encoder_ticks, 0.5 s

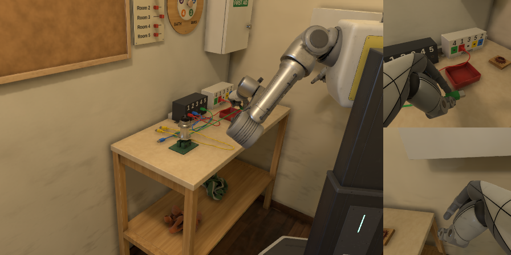R joints 28 8 -54 124 -16 -102 107, 544 41 1083, 37 53 -77, 82 -57 0, 9, tips 16 32 134, 17 69 136, 6 47 80, -11 43 72. L joints -31 35 -1 138 6 -59 82, 397 417 957, 40 -37 -84, -67 -74 0, 1, tips 17 -39 133, 17 -63 134, 7 -49 67, -11 -47 60. Torso joints 851. Base. Camera -1052 564 1511, 90 7 -43, 10 -99 5
2370,2142,1439,3456,1863,886,3263,9,16,32,134,17,69,136,6,47,80,-11,43,72,1696,2444,2036,3616,2120,1377,2981,1,17,-39,133,17,-63,134,7,-49,67,-11,-47,60,851,0,0,2048

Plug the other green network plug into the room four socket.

2371,2142,1439,3457,1863,884,3262,9,16,32,134,16,68,135,6,47,81,-11,43,71,1865,2324,2000,3575,1926,1130,3111,0,20,-72,116,24,-30,116,7,-49,67,-11,-47,60,850,0,0,2048
